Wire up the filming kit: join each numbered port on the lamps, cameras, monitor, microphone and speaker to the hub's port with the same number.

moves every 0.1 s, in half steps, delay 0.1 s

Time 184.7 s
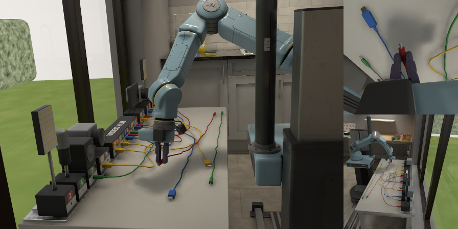C516 R483608485489598483417500555010e529502537

R418502420499568502500
R419500422499568502500
R420500420500570500500
R422502421500570500500
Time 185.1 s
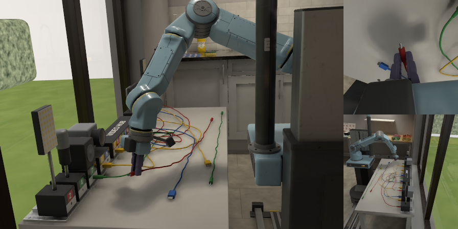C516 R465608467482598491456500590010e520506514

R423502423499566502500
R426502428499562502500
R433510441500554500500
R444518456500542500500e482564437
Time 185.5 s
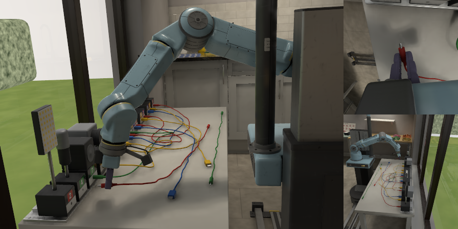C516 R451609453479598499497500600010e515516493

R457528476500524500500e482566466
R467532491500512500500e485560486
R477528500e490546499
R487520501e493530502
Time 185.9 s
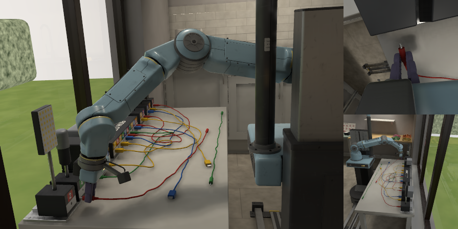C516 R441616449480598503514500599010e512529489

R495510503e497514503
Re499502502
R500500500
hold
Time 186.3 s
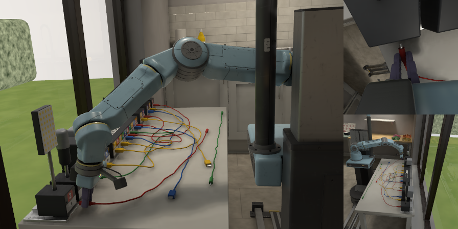C516 R440617449480598503514500599010e511531489

hold
Re498506508
Re498510516
Re496512514
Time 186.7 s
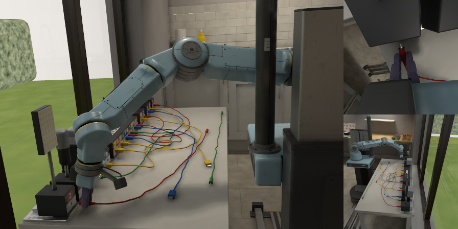C516 R440617449480598503514500599010e511532490

R498500499
R496500499
R492500498
R490500497
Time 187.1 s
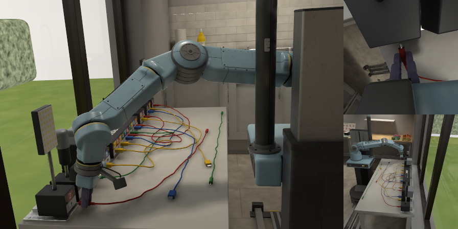C516 R440617449480598503514500599010e510534491

R488500499
R485500500
R485500502e497518495
R485500502e498520499
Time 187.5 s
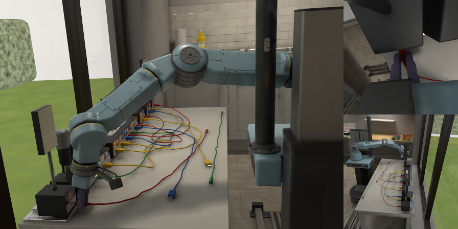C516 R437617448480598503514500599010e510537489

R484500504e496520499
R482500504e496522499
R480500505
R480500505
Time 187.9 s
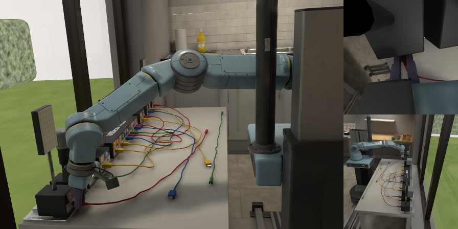C516 R436617449481598503514500599010e510541489

hold
R491500504501500504500
R495500503
R499500502
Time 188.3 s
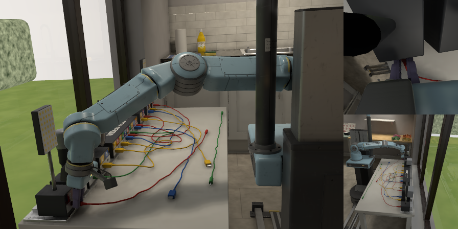C516 R435617449481598503514500599010e510540489

R502500501
R504500501
hold
hold
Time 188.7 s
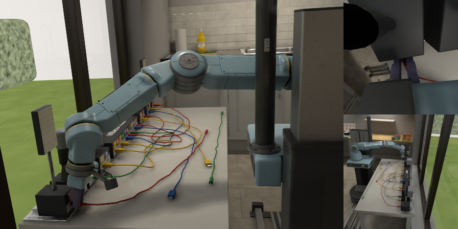C516 R435617449479598503513500599010e510539490

R504500501501502498510
R504500501501502498507
hold
R499500502500500500500
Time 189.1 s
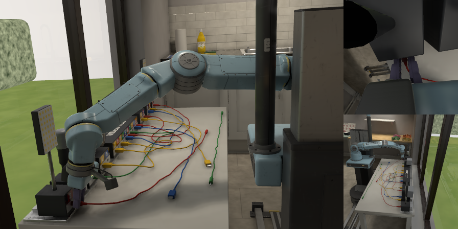C516 R435617449480598503514500599017e510540489

R500498500
R502488501
R506476500
R515464500499496502500
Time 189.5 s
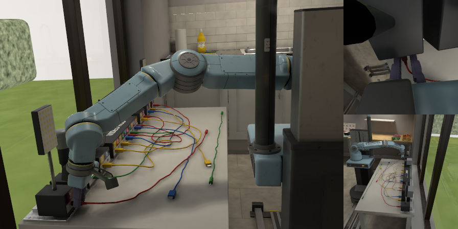C516 R436615449480598503514500599017e510537490

R527458501499488502500
R543464509501474502500
R558476516501460504507
R571488521498450506500e517444583
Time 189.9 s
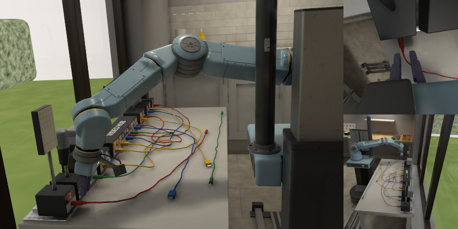C516 R443607450477597500499500600017e512524500

R582496526498442506500e520452588
R589502530498436508500e524456587
R592504529496434507500e527466584
R594506529497434505500e528476582
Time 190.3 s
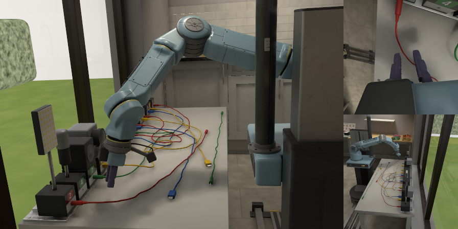C516 R464607457475596485450500587024e518514519

R594506529497434505500
R592506527495434505500
R594506529493434504500
R592508529493436504500
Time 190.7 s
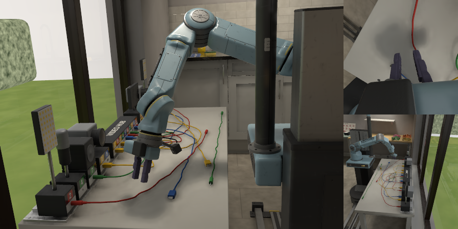C516 R482608462480594472418500557024e524510535

R584514527493442502500
R563518519494456500500e515526552
R536522512496474499500e504528530
R517522507498488499500e498522514
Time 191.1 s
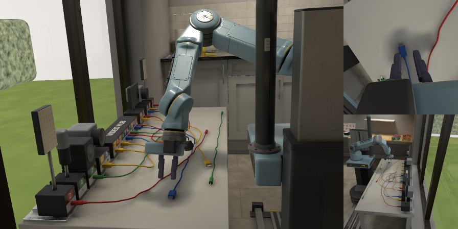C516 R498610467491592462403499522024e528514546

R504516501
R500510500
hold
hold
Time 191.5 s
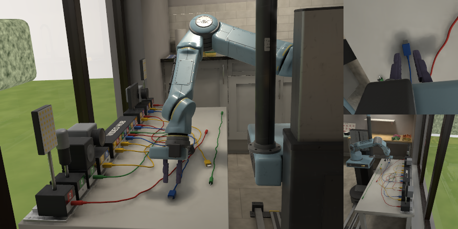C516 R500614467492592461402500519024e527516546

hold
R499506502
R498516501
R498530501
R498538499
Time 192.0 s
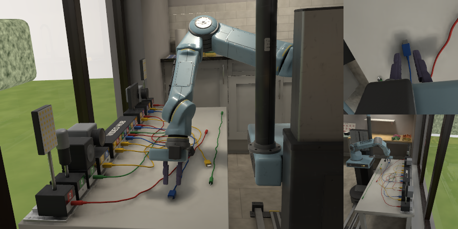C516 R499616467492592461402500520024e526518546

R500532500
R500522500
hold
R500504500
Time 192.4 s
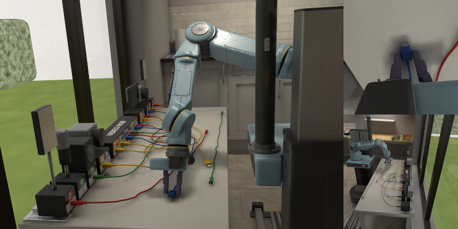C516 R499622467492592461402500520024e524522545

R500502500
hold
R500502500501500498475
hold
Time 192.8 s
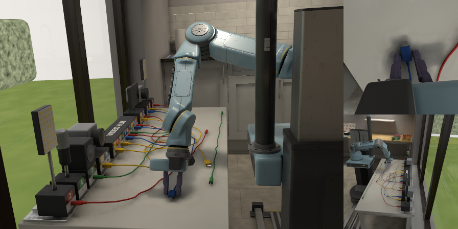C516 R499622468492592461402500520023e524522545

hold
hold
hold
hold
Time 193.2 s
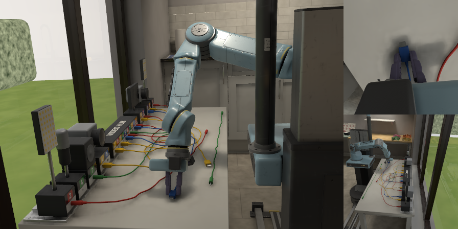C516 R499622468493592462402500520018e524522545

hold
hold
R500488500
R498472501
R485448502500506500500
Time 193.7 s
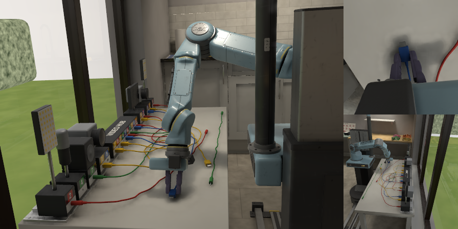C516 R499619468493592462402500520017e525520545

R466430503500514500500
R433420509500532500500e520456501
R407424514500552500500e515458492
R395442521500564500500e504468478
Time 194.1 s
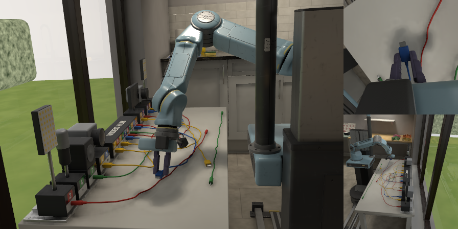C516 R482602470481592466413500549018e529510545

R394464532500568500500e495478472
R398486557499570502500e495488480
R403502584501572502500e495498488
R411514600500570500500
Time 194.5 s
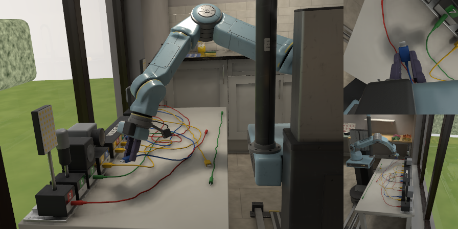C516 R460599484467592480450500586018e528508541

R422522605500570500500
R450532602502570501500
R478540598502568501500
R494544594501556502500
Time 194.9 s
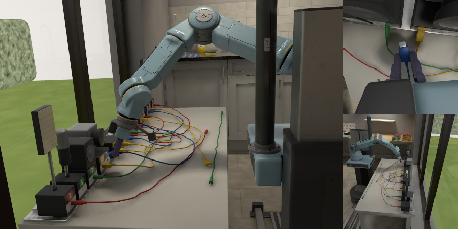C516 R451607506461592499499500600018e527510540

R498546586502542501500e499522518
R497544564500524500500e498530522
R495540540
R493526517
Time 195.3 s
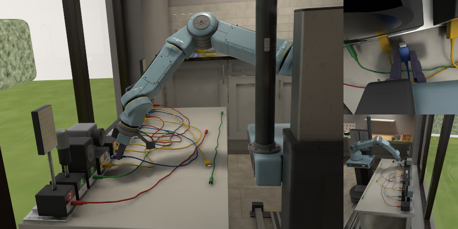C516 R450615518461592505514500599018e526516544

R497514505
hold
R500502500
hold
hold
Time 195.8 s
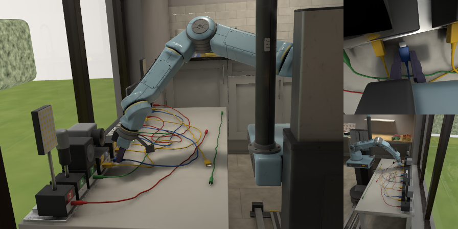C516 R450617519461592505514500599018e526517544

R498500499
R494498498500502500500
R492498498
R490500499
R487502501
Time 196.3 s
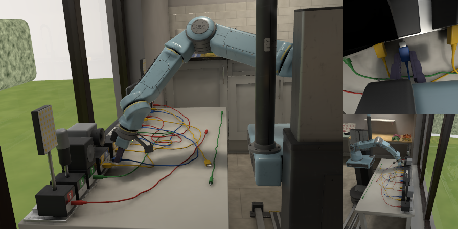C516 R448616519461592506514500599018e525518543

R487500501
R487500501
R485500502
R483500502
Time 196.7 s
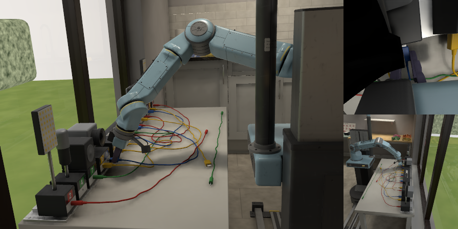C516 R446617519462592506515500599018e524520543

R482500504501500502500
R482500504501500502500
R487500503
hold
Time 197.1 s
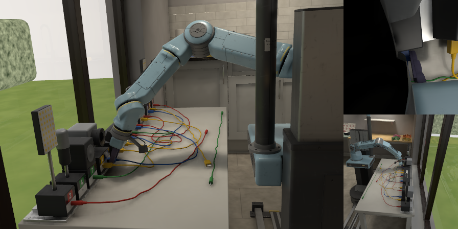C516 R445617519462592506515499599017e523521542

R493500502
R498500501
R502500501
hold
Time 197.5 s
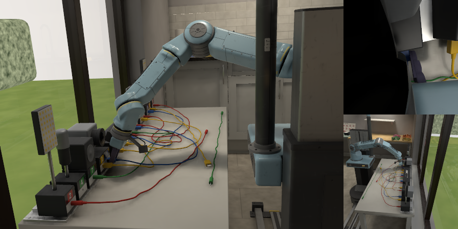C516 R445617519461592506515500599017e524520542

R504500501
hold
hold
R504500499500500500510
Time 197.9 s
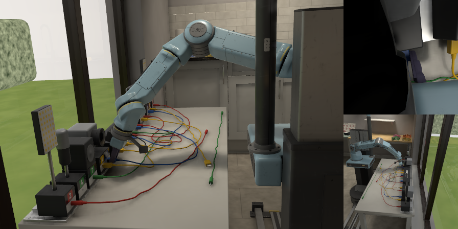C516 R445617519461592506514500599017e524520542

R504500499500500500507
hold
R499500502
R500494500
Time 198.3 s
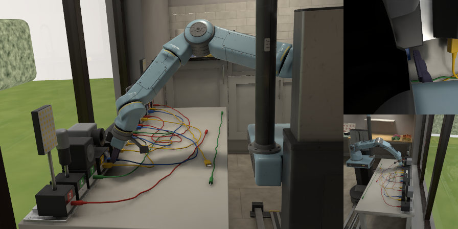C516 R445617519461592506514500599025e524520542

R504482501
R508470500500502500500
R514460504501504498500
R527458516499510498500
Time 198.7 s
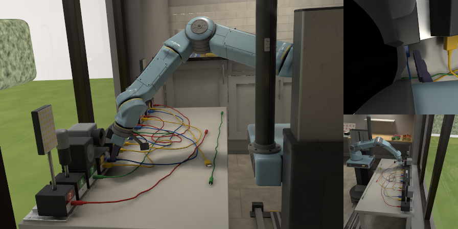C516 R447611519461592507516499599025e526514543

R543466534499520498500
R559480557499532496493e536458526
R573494575497542495500e541464534
R582502588497548495500e542466536
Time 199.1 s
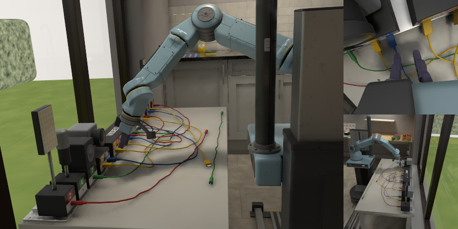C516 R457606528465593513534500594018e534505548

R587506592497550495500
R587506594497550495500
R591506595495552495500
R589504592495552495500
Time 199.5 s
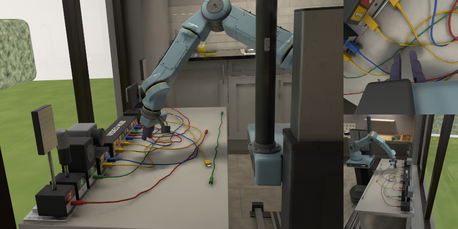C516 R476607549475594522567500574018e544499556

R587504592495550495500
R589504592495550497500
R589504592495550497500
R586504589495550497500e558498545
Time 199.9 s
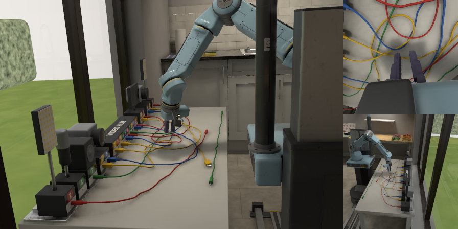C516 R499607571489596526592500539018e555495565

R588504590494552498500
R590504590494552498500
R586504587494550498500
R576506578494544500500
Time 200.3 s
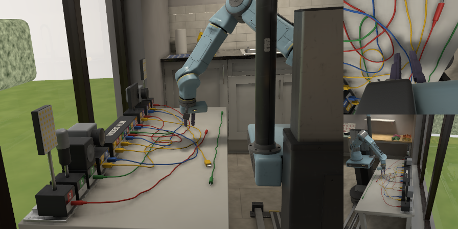C516 R515608588499597524600500505018e569495574

R563510565496536501500
R542516542496524499500
R521520522498512499500
R510520511500506500500
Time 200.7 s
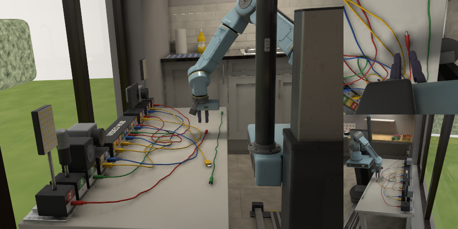C516 R528612601504598520598500481018e575498579

R503516503
R500510500
hold
hold
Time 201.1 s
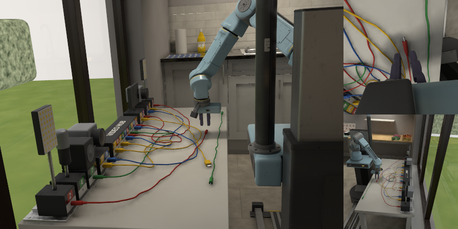C516 R528614601504598521598500480018e575499579

R500508500
R502518501
R504530501
R506536502e494526513
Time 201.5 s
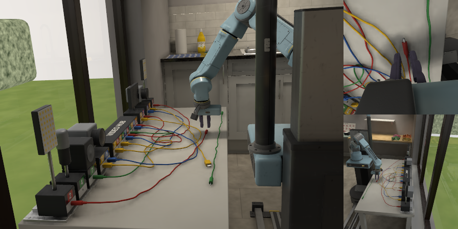C516 R529618601504598521598500480018e573502580

R504532501
R502522501
R498510499
R500504500
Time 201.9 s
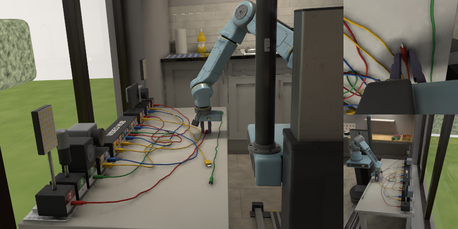C516 R529623601504598521598500480018e572505582

hold
R500500500500500500482
hold
hold
hold
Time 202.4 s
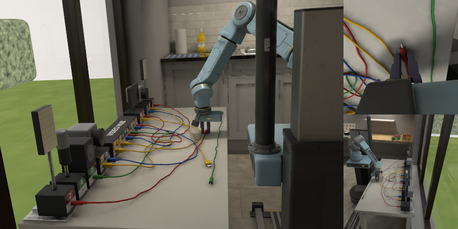C516 R529623601504598521598500480011e572505582

hold
hold
hold
hold
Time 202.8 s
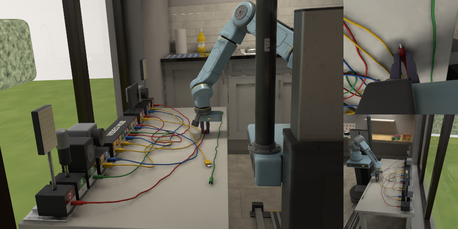C516 R529623601504598521598500480010e572505582

hold
hold
R500502500
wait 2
R500488500
R498472501
R489448501500494500500
R477430502500486500500
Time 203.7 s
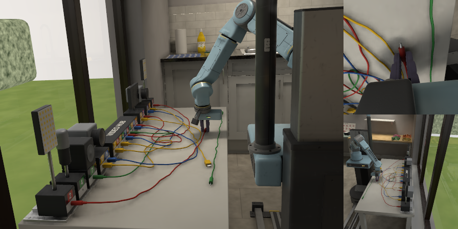C516 R528616601504598521598500482010e574501580

R448422507500470500500
R416424511500452500500
R400442510500438500500e487510503
R395464507500432500500e477530508
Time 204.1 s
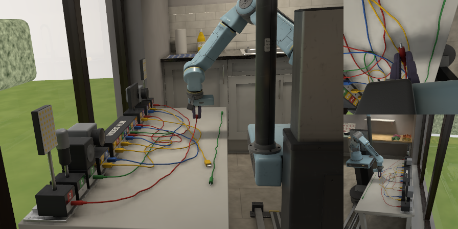C516 R515602603498598521600500509010e574498578

R391486489500430500500e460540504
R386498463500428500500e447542498
R384504438502428501500e439542490
R384508423502430501500e432544482
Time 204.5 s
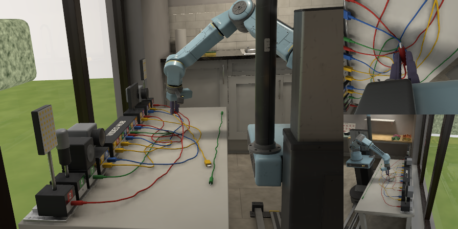C516 R487599597487598516577500564010e563507578

R386510416502430501500e430548477
R395510414500430500500
R421512410500432500500
R446518407500440500500
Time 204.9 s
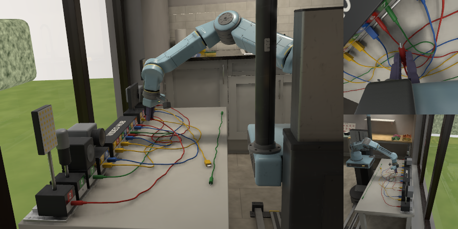C516 R467601580481598508540500592010e549516572

R465526406499460502500
R474538406500478500500
R476542411500490500500e460522471
R478542422e462524471
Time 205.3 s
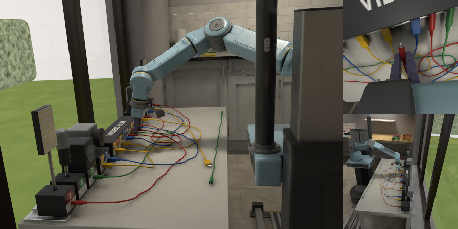C516 R459608560480598503514500599010e540520566

R481540447e471526478
R485536471
R489524489500500500500
R492512498
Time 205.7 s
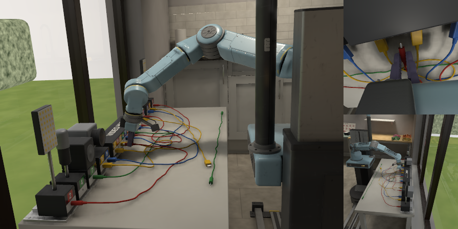C516 R455616550480598503514500599010e535526562

hold
hold
hold
R498500501
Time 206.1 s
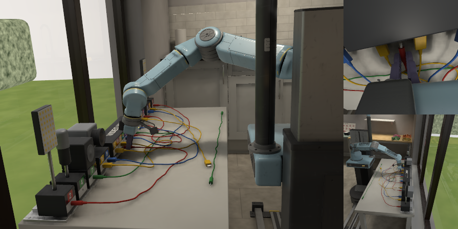C516 R454617550480598503514500599010e534526562

R496500501
R492500500
R490500499
R487500501
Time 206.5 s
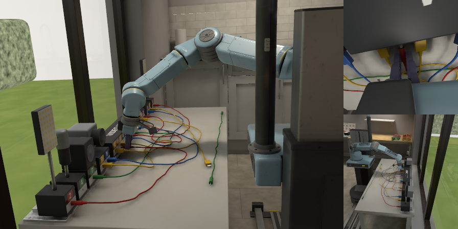C516 R453617550480598503514500599010e533527561

R485500502
R485500502
R485500502
R482500504
